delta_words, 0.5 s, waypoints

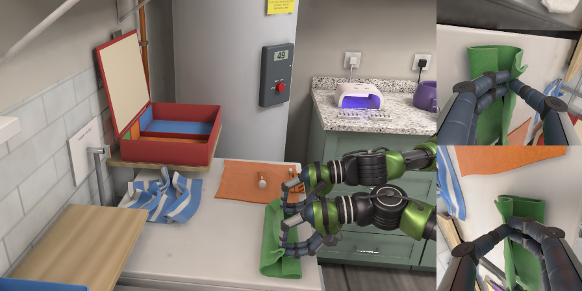R 188 575 859, -64 77 8, 76 64 -10, 0, tips 0 -7 143, 12 7 145, -12 7 145. L 161 574 693, -64 77 8, -76 -64 10, 0, tips 0 8 143, 12 -8 145, -12 -7 145. Base. Camera 628, 0 42 91, 100 -1 0

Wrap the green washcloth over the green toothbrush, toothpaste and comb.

R left 21 up 14 away 3 tipnear 1 tipright 9t500509495i500493497m500492497 L left 22 up 13 away 3 tipnear 1 tipright 9t500489495i500508497m500509496 B500500500
